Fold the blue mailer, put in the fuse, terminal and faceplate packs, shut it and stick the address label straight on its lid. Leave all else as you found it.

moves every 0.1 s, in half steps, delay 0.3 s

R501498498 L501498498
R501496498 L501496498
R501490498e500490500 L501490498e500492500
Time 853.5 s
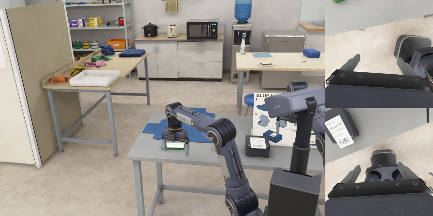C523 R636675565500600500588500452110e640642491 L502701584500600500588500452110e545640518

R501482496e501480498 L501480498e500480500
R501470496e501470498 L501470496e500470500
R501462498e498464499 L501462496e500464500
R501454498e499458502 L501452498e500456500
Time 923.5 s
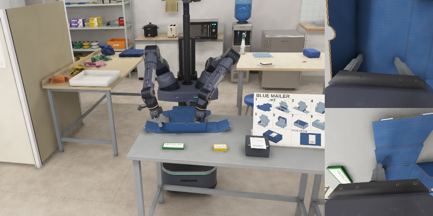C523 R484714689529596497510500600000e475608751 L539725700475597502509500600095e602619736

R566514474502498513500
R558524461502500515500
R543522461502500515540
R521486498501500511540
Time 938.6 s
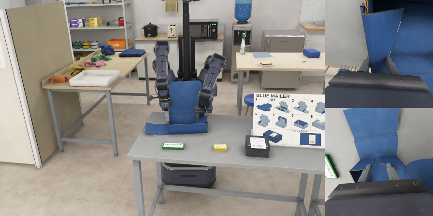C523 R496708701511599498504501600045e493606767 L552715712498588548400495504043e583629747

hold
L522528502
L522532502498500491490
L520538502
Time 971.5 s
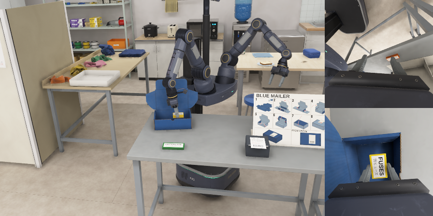C523 R512710714521598500497500400044e527585743 L689684767461587469562500422069e675587837

R499518502
R499510502498500499513
R499504502
R499502502
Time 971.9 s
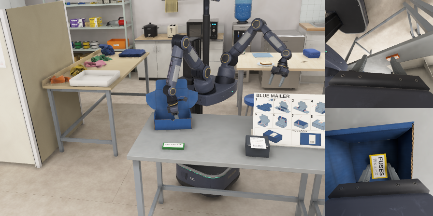C523 R512721714521598500497500400044e521592736 L689684767461587469562500422069e675587837

hold
hold
hold
R499490504
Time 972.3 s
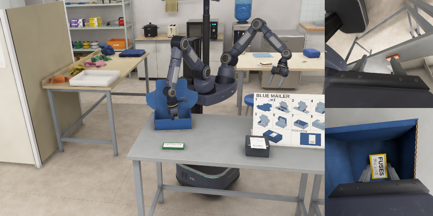C523 R513724714521598499497500400046e519593736 L689684767461587469562500422069e675587837

R499452502
R504410501500500500512
R520388496
R542394492501500502500
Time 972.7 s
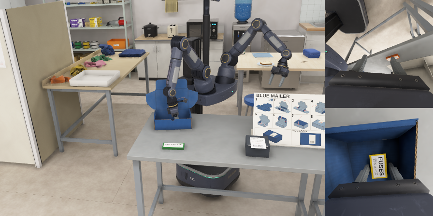C523 R513723714521598499497500400057e520593736 L689684767461587469562500422069e675587837

R572426482501502504500
R595458474500504506500
R607484471502504507500
R609494470502504507500
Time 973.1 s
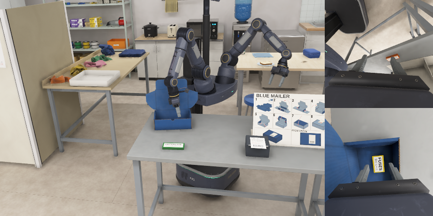C523 R516704713520598499497500400064e531581747 L689684767461587469562500422069e675587837

R611500470500504506500
R612502473500504508500
R615502480500504508500
R617500487500504508500
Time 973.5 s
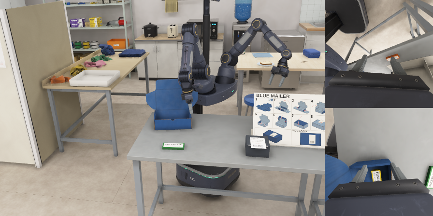C523 R534699707515599500495500400069e537577752 L689684767461587469562500422069e675587837

R615502499500504508500
R617502508500506508500
R614504515502506507500
R614502517502506507500
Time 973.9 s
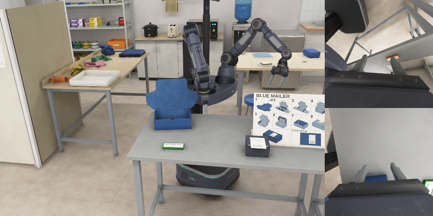C523 R560699702508600499492500400069e539578747 L689684767461587469562500422069e675587837

R615504520502504509500
R615504520502504509500e558526444
R615504520502504509500e566530447
R614502517500506508500e574530453
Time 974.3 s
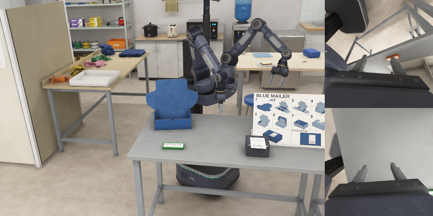C523 R581700704503600500490500401069e545581738 L689684767461587469562500422069e675587837

R613502519500504508500
R611504519502504509500
R614504517502504509500
R617504514502504509500
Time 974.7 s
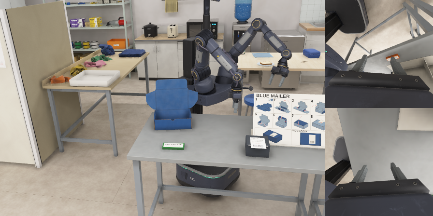C523 R608701708495600501486500401069e559587728 L689684767461587469562500422069e675587837

R617504508502504509500
R613504498502506509500
R610504489501506511500
R606504486501506511500
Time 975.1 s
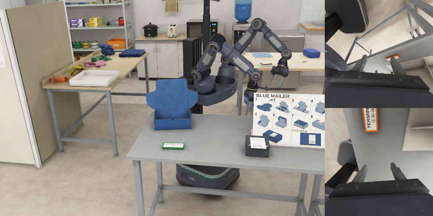C523 R631702711488599502484500401069e578594722 L689684767461587469562500422069e675587837

R574504489
R535500494499500502500
R509498497500500500500
hold
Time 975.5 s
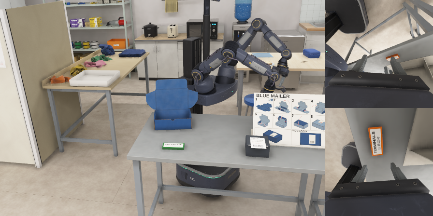C523 R652703710482598504480500402069e599607722 L689684767461587469562500422069e675587837

hold
hold
hold
hold
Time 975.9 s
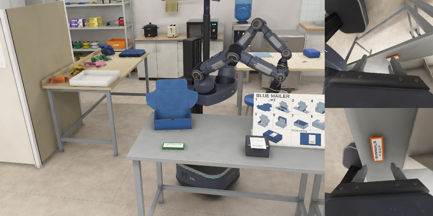C523 R659703709479598504479500402069e603610722 L689684767461587469562500422069e675587837

hold
R496498499
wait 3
R513530500
R526562497500502500500
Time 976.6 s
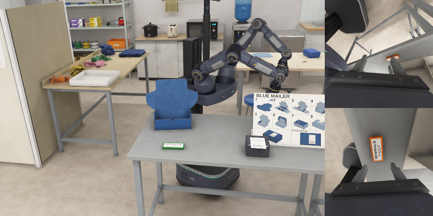C523 R659703709480598504479500402069e603610722 L689684767461587469562500422069e675587837

R524586497
R513582498
R502562499
R500538500
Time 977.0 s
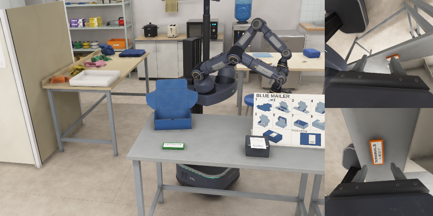C523 R662709708479598505479500402069e607615721 L689684767461587469562500422069e675587837

R500518500
R498512501500500500467
R498506501
hold
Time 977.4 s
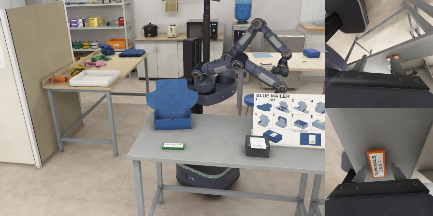C523 R664723708479598505478500402069e611623720 L689684767461587469562500422069e675587837

hold
hold
hold
R498492501
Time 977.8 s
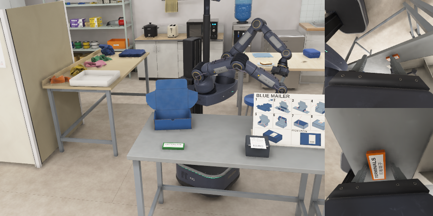C523 R664725708479598505478500402069e612624720 L689684767461587469562500422069e675587837

R493454502e482478497
R483412501
R454398501499498498500
R424418504500496500500
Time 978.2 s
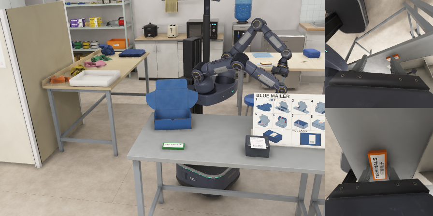C523 R663724708479598505478500402044e612624720 L689684767461587469562500422069e675587837

R396448505500494500500
R386474506502494501500
R380488504501496502500
R382490504501496502500
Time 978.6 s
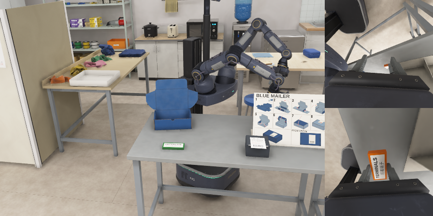C523 R655707708480598504479499402044e600610720 L689684767461587469562500422069e675587837

R381488506500494500500
R377488505500494500500
R379488506500494500500
R382490504501494502500
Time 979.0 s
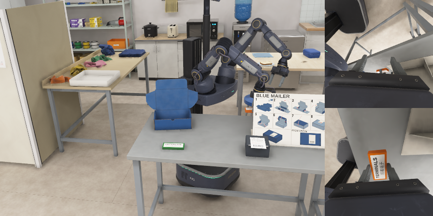C523 R632703709480598503483500401044e583598721 L689684767461587469562500422069e675587837

R380488504499494502500
R380488502
R380486502500496500500
R380486502502496501500
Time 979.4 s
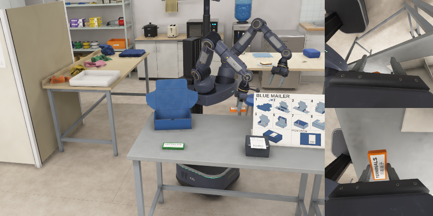C523 R607701709480598502488500401044e566589726 L689684767461587469562500422069e675587837

R381486500500496500500
R381486500499496502500
R381486500499496502500
R382486498
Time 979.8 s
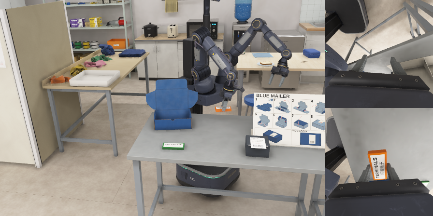C523 R583699709480598502491500400044e552582736 L689684767461587469562500422069e675587837

R380486498500498500500
R381488500500496500500
R380490504
R382496504499496502500
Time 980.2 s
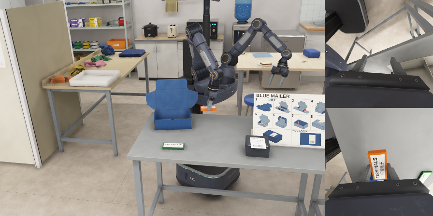C523 R559697709480598501493500400044e543577747 L689684767461587469562500422069e675587837

R381502508
R380506510
R383508513
R381510515
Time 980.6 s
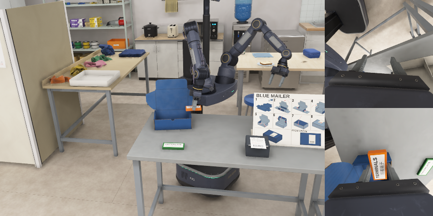C523 R535695709480598501495500400044e540575755 L689684767461587469562500422069e675587837

R379512514500498500500
R390512513
R424508511
R458502506
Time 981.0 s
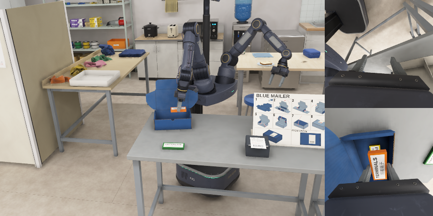C523 R513697710479598501496500400044e539576753 L689684767461587469562500422069e675587837

R487498502
hold
hold
hold
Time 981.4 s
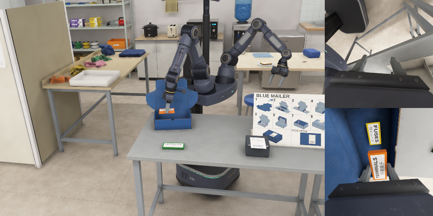C523 R494699712480598501497500400044e537579748 L689684767461587469562500422069e675587837

hold
R501498502
R503500503
hold
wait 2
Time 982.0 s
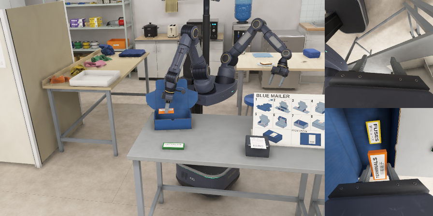C523 R493699712480598501497500400044e536579747 L689684767461587469562500422069e675587837

R484516506
R472538510
R476560512
R489568509e468536455
R498574508
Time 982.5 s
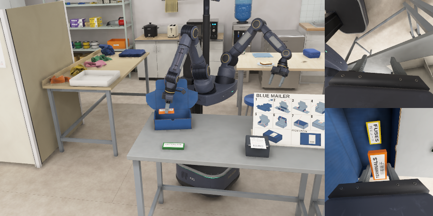C523 R493700713480598501497500400044e536580746 L689684767461587469562500422069e675587837

R500570506
R501554502
R499534502
R499518502
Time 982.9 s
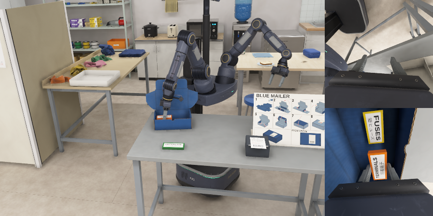C523 R490712714480598501497500400044e530587737 L689684767461587469562500422069e675587837

R499510502499500502513
R499504502
R501502502500500500500
R499500502
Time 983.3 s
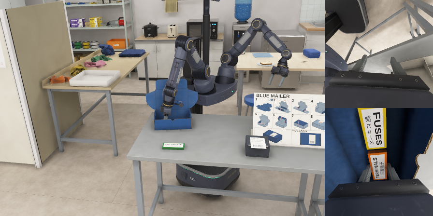C523 R490723714480598501497500400044e526593731 L689684767461587469562500422069e675587837

hold
hold
R499490502
R499448502
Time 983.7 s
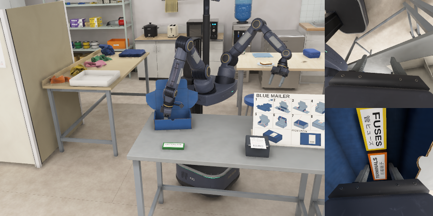C523 R490724714479598501497500400057e526594730 L689684767461587469562500422069e675587837

R501402498500500500525
R503384476
R507398448499502502500
R511438416500504506500
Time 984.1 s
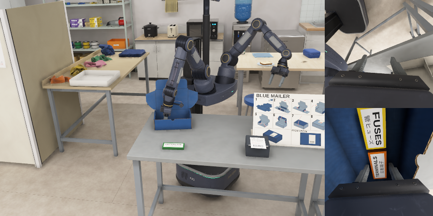C523 R490721714479598501497500400057e528591732 L689684767461587469562500422069e675587837

R514470389502506509500
R516496377502506509500
R515504373502506509500
R513506379500506508500
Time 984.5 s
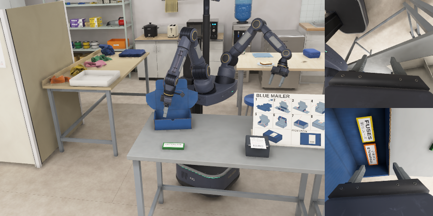C523 R491700704477597500495499400082e535582742 L689684767461587469562500422069e675587837

R514506377500506508500
R516506375499504510500
R516508377499504510500
R516506377499504510500
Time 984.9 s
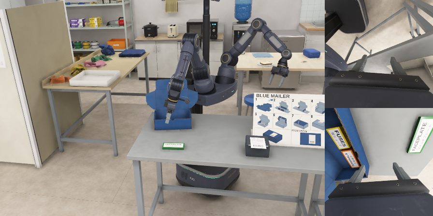C523 R494701679471596503491501400082e537590728 L689684767461587469562500422069e675587837

R513504385500506508500
R512502418
R505500462
R499496489
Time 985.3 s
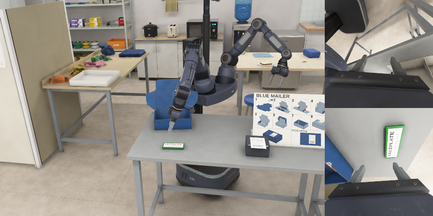C523 R498702653465594505487500401082e540605713 L689684767461587469562500422069e675587837

hold
hold
hold
R504530499
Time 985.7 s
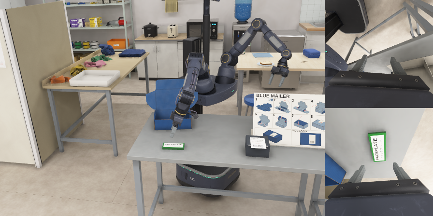C523 R499703642463593506486500401082e542614707 L689684767461587469562500422069e675587837

R509564497499502502500
R509586498
R506580500
R501560502
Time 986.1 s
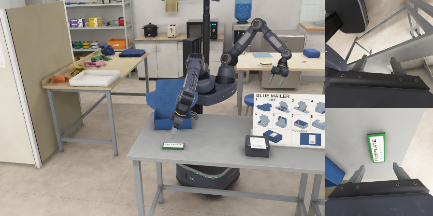C523 R500705642463593505486500401082e542615706 L689684767461587469562500422069e675587837

R501536502
R499518502
R499510502
hold
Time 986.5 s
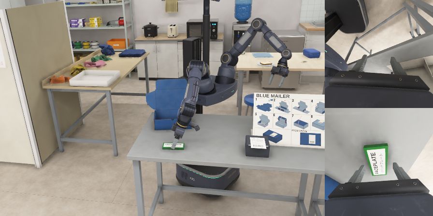C523 R501722641463593506485500401082e542625702 L689684767461587469562500422069e675587837

hold
R501498504500500500467
hold
R499500502
hold
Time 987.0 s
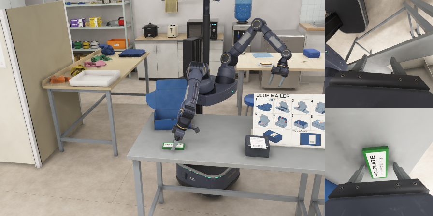C523 R501724641463593506485500401082e542627701 L689684767461587469562500422069e675587837

hold
hold
hold
hold
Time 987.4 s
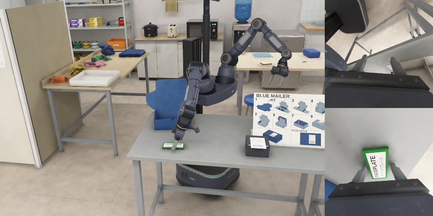C523 R501724641463593506485500401070e542627701 L689684767461587469562500422069e675587837

R501496502500500500492
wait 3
R499490504
R500452508
R501408517
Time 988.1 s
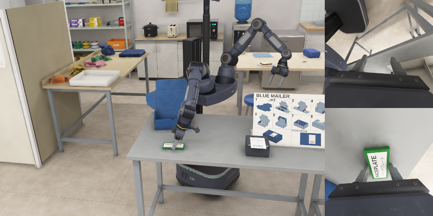C523 R501724641463593506485500401056e542627701 L689684767461587469562500422069e675587837

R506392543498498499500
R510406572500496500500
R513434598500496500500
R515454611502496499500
